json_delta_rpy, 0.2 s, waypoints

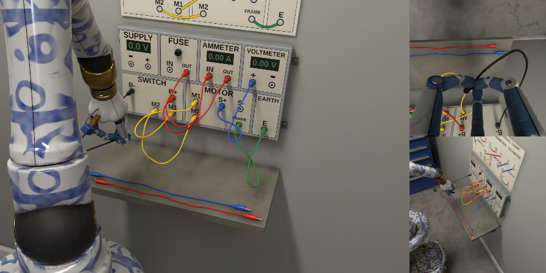R 480 147 975, 31 4 -95, 49 85 19, 1, tips 0 -14 133, 3 0 134, -7 3 134. Base. Camera -290 -312 1456, 85 25 -47, 30 -95 5

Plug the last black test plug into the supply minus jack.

{"arm": {"position": {"x": 20.3, "y": 51.3, "z": 56.7}, "rotation": {"roll": -6.4, "pitch": -1.4, "yaw": 17.1}, "thumb": {"thumb_x": 0.0, "thumb_y": 4.0, "thumb_z": -2.0}, "index": {"index_x": -7.0, "index_y": -3.0, "index_z": -5.0}, "middle": {"middle_x": 7.9, "middle_y": -3.9, "middle_z": -4.9}}, "base": {"forward": -0.3, "left": -0.1, "turn_left": 0.0}}
